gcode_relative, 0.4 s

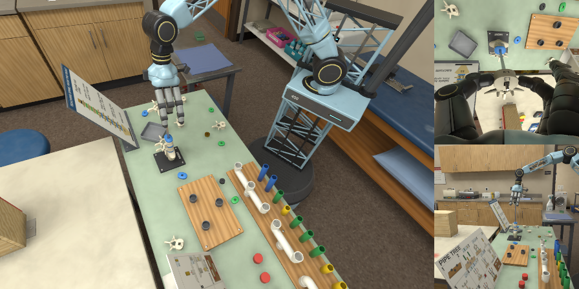R 703 -387 352, 15 9 -98, 40 91 14, 44, tips 0 -36 159, 30 94 176, 0 31 160, -30 95 176. Base. Camera 1106 129 934, -53 -34 -78, -62 78 8

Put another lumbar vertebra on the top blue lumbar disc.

G91 G1 X1.9 Y-1.4 Z-22.4 A-5.3 B-13.0 C-0.7 S29.0
